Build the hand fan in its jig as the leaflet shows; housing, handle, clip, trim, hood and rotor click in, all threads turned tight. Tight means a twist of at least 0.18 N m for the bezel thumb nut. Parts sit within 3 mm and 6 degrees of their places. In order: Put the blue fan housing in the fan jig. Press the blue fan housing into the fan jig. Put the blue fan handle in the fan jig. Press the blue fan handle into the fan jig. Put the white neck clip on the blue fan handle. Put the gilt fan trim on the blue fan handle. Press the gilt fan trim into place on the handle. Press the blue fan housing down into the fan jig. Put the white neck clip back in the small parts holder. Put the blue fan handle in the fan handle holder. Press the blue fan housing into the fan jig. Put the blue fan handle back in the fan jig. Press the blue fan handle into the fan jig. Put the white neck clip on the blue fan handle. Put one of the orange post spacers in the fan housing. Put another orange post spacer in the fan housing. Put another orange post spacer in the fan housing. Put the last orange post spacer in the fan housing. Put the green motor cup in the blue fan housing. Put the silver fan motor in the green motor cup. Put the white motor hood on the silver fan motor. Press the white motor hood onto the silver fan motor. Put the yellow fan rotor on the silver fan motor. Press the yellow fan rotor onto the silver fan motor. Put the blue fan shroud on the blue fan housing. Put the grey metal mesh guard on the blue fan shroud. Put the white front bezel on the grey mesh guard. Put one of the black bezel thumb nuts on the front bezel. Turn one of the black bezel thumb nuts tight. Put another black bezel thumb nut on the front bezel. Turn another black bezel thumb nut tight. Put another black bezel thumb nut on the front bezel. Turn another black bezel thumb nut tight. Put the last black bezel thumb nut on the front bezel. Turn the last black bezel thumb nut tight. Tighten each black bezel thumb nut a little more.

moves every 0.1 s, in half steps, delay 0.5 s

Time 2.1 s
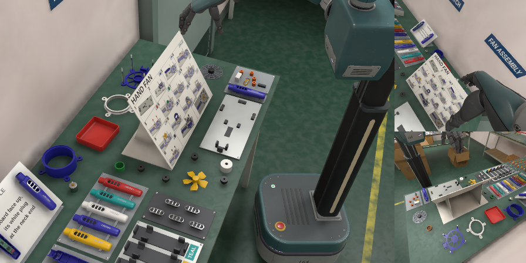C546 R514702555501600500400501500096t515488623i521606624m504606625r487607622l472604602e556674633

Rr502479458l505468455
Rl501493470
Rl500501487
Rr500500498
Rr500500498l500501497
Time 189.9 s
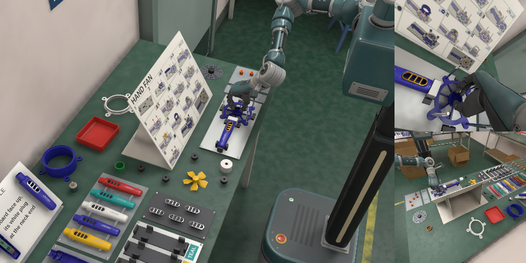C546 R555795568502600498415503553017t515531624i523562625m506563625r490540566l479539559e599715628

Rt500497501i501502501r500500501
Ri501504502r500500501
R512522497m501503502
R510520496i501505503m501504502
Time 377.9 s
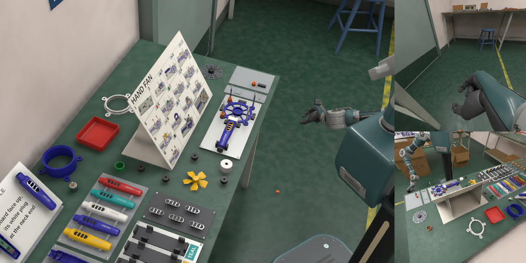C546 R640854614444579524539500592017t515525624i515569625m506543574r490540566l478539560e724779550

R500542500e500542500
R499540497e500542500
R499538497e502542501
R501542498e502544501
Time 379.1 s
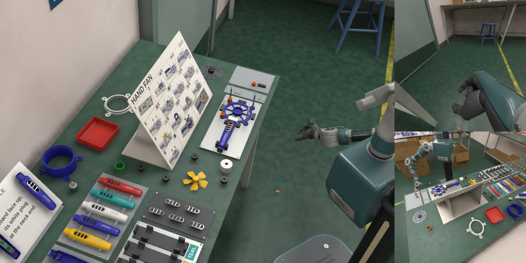C546 R640881614444579524539500592017t515525624i515569625m506543574r490540566l478539560e725805550

hold
hold
R499502497
R498508499e500510500
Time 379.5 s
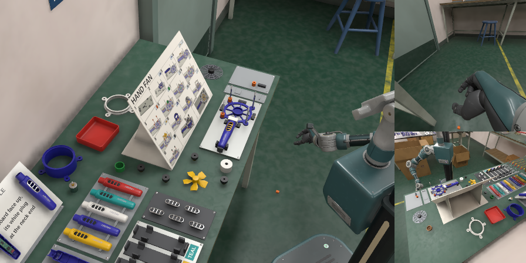C546 R640887614444579524539500592017t515525624i515569625m506543574r490540566l478539560e725813550

R500514500e500518500
R500522500e500524500
R501528498e500530500
R499538497e500540500
R499544497e500546500
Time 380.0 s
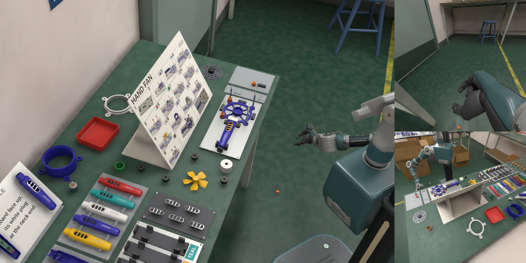C546 R640888614444579524539500592017t515525624i515569625m506543574r490540566l478539560e725814550

R498550499e498550499
R500556500e496552498
R501554498e497550497
R501544498e501544498
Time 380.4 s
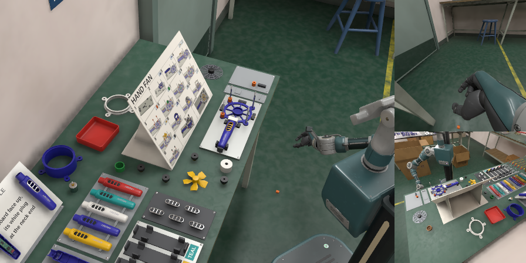C546 R640893614444579524539500592017t515525624i515569625m506543574r490540566l478539560e725819550

R500540500e500544500
R500542500e500544500
R498542499e500544500
R499542497e500544500
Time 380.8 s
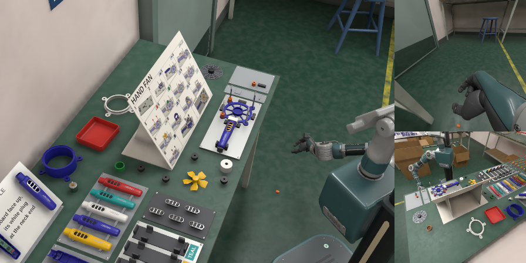C546 R640903614444579524539500592017t515525624i515569625m506543574r490540566l478539560e725829550

R501544498e500544500
R500542500e500544500
R500544500e500544500
R498542499e500544500
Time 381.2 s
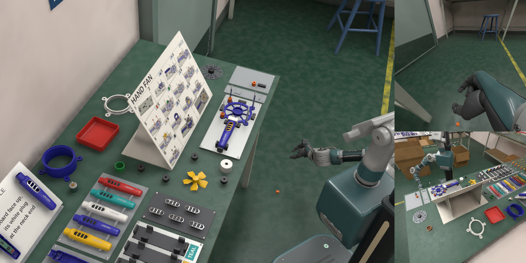C546 R640913614444579524539500592017t515525624i515569625m506543574r490540566l478539560e725838550

R501540498e500544500
R500542500e500544500
R500542500e500544500
R498544499e498546499
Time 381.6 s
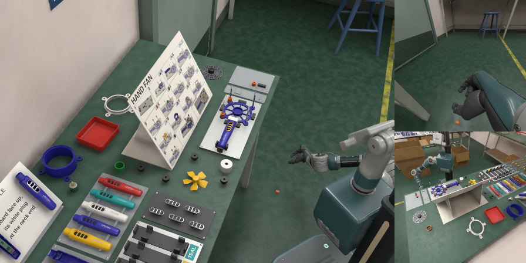C546 R640922614444579524539500592017t515525624i515569625m506543574r490540566l478539560e725848550

R501540498e500544500
R501544498e500544500
R500540500e500544500
R500542500e500544500
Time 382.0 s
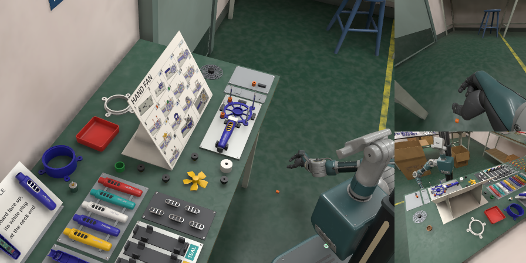C546 R640931614444579524539500592017t515525624i515569625m506543574r490540566l478539560e725857550

R500542500e500544500
R500544500e500544500
R498540499e500544500
R501542498e500544500
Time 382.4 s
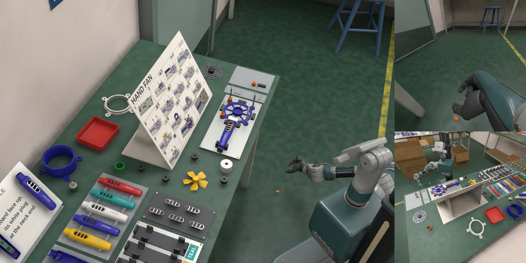C546 R640940614444579524539500592017t515525624i515569625m506543574r490540566l478539560e725866550

R500542500e500544500
R500542500e500544500
R498542499e500546500
R500544500e500546500
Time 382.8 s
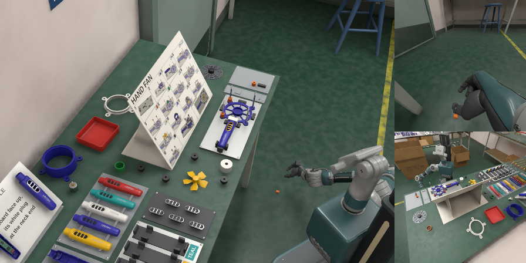C546 R640949614444579524539500592017t515525624i515569625m506543574r490540566l478539560e725875550

R500544500e500546500
R500538500e502542501
R501528498e504536502
R501520498e504526502
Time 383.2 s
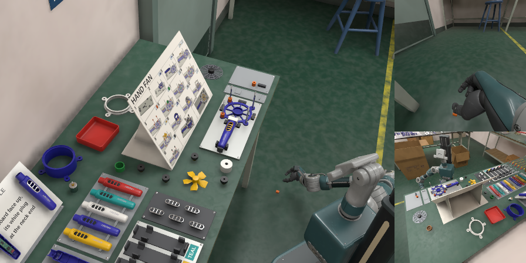C546 R640958614444579524539500592017t515525624i515569625m506543574r490540566l478539560e725884550

R500512500
hold
hold
hold
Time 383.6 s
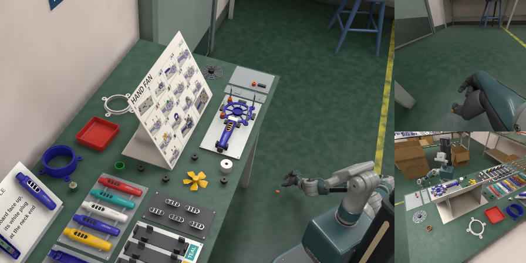C546 R640967614444579524539500592017t515525624i515569625m506543574r490540566l478539560e725893550

hold
hold
R500520496
R499540491
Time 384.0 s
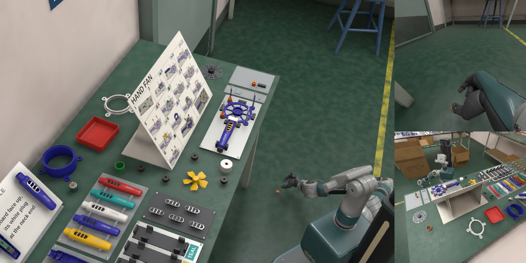C546 R640970614444579524539500592017t515525624i515569625m506543574r490540566l478539560e725897550

R500548489499500502500
R500542489
R501532492
R500524494500498500500
hold
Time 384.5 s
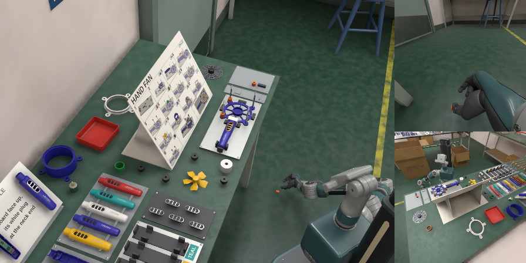C546 R640973613444579524539500592017t515525624i515569625m506543574r490540566l478539560e725897550

hold
hold
hold
hold
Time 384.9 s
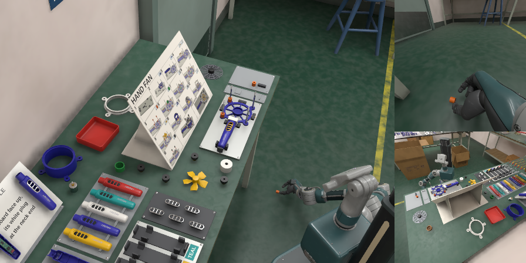C546 R640981611444579524539500592017t515525624i515569625m506543574r490540566l478539560e722902548

hold
R500500500
R501500503
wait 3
R491506505
R484514508503500499500
R481518509
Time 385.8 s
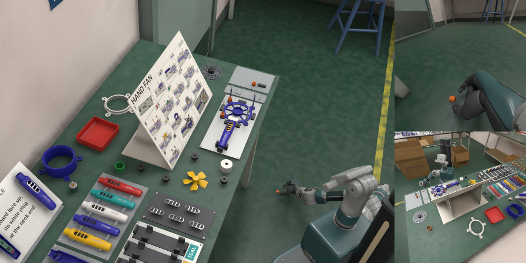C546 R640982611443579523539501592017t515525624i515569625m506543574r490540566l478539560e722903547

R484518508
R488516508
R492512503e487506505
R497510503
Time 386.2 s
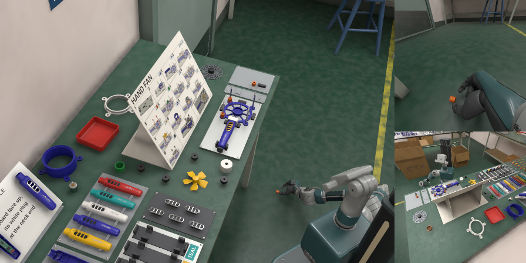C546 R639983612443579523539500592017t515525624i515569625m506543574r490540566l478539560e721903547

R499510502
hold
hold
hold
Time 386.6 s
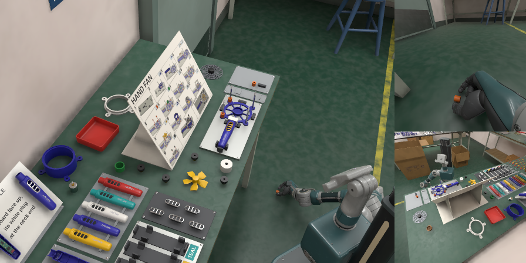C546 R636987614443579524539500592017t515525624i515569625m506543574r490540566l478539560e717907547

Rt499500501
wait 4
R497500497t498500500
R494498493
hold
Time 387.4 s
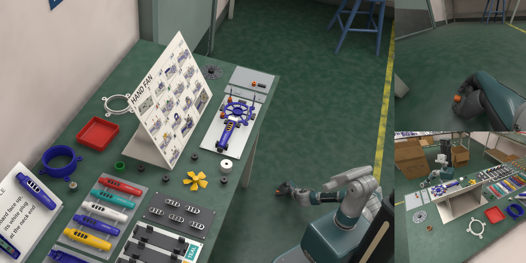C546 R636988614443579524539500592017t516524625i515569625m506543574r490540566l478539560e716908548

R498498495
Rt499498500
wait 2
Rt500506500i500495500
hold
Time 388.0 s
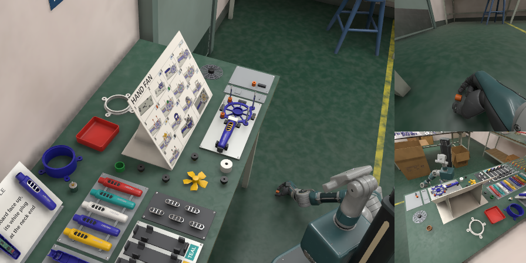C546 R635988613443579524539500592016t515526625i515569625m506543574r490540566l478539560e715908548

Ri500494500
Rt500506500i500494500
Rt500505500i500494500
Rt500505500i501494500
hold
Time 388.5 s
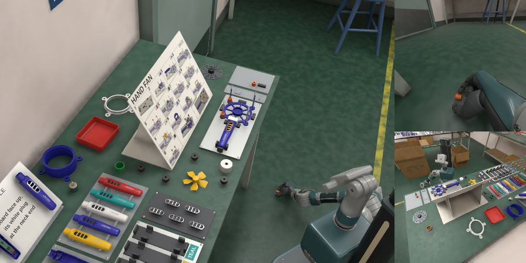C546 R635988613444579524539499592016t514525625i515568626m506543574r490540566l478539560e716908548

Rt500506498i501495498r500500499l500500499
Rt501510497i501491497m500500497r500500497l501500497
Rt501512496i501490496
Rt501508498i501493498m501500497r500500497l501501497
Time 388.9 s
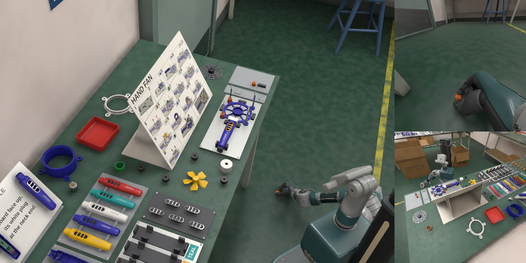C546 R635988613444579524539500592005t515532625i515561626m506543574r490540566l478539560e716908548

Rt501505499i501495499m500500497r500500497l500500498
Rm500500497r500500497l500500498
Rt500505498i501495498m500500497r500501498l500501498
hold
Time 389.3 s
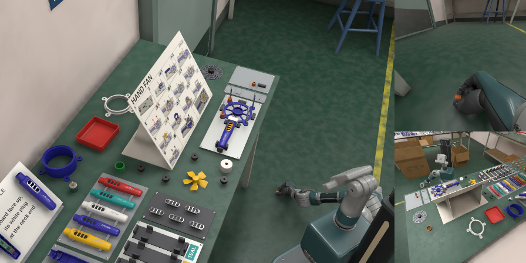C546 R635988613444579524539499592003t515534625i516559626m506543573r490540565l478539559e716908548

R500496500
R500490500
R500480500
R500474500
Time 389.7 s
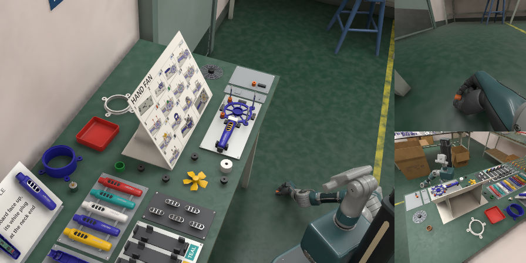C546 R635988613444579524539499592003t515534625i516559626m506544569r490540561l479540555e716908548

R500466500
R500458500
R499454502
R499458502
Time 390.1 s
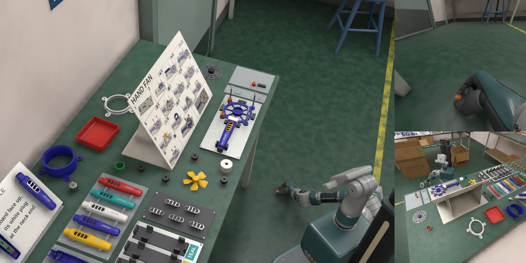C546 R635987613444579524539500592003t515534624i516559625m506544568r490541560l479541554e716907548

R500466500e509480510
R501474498
R500484500
hold
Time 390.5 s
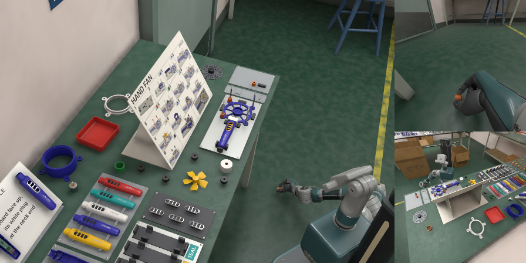C546 R635980613444579524539499592003t515534624i516559625m506544567r490541560l479541554e719904549

hold
Rt501505499
hold
hold
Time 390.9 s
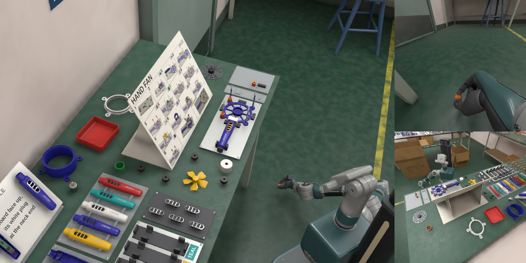C546 R635973613444579524539499592003t515534624i516559625m506544567r490541560l479541554e721900550

R501496498
R501492498e500494500
R500484500e498486499
R498476499e497478501
R498468499e497470501
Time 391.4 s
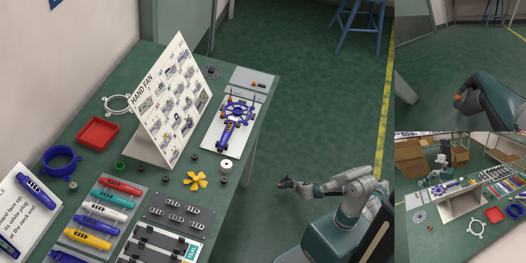C546 R635973613444579524539499592003t515533624i516559625m506544567r490541560l479541554e721900551

R500460500e500462500
R500452500e500456500
R500448500e502454501
R500446500e502454501
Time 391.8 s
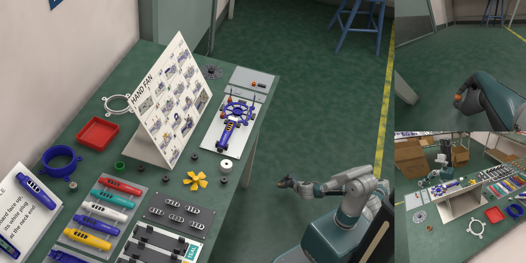C546 R635971613444579524539499592003t515533624i516559625m506544567r490541560l479541554e721899551

R500450500e502456501
R501456498e500458500
R500458500e498458499
R500456500e498456499
